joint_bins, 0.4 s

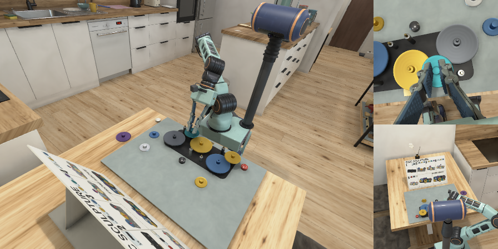R joints -59 -50 -33 140 136 -62 42, 334 -18 840, 49 2 -87, 3 -100 -1, 14. Torso joints 55. Base. Camera 931 282 1372, -69 -38 -61, -54 84 9

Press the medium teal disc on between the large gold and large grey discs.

129 130 123 136 123 138 131 0 128 128 128 128
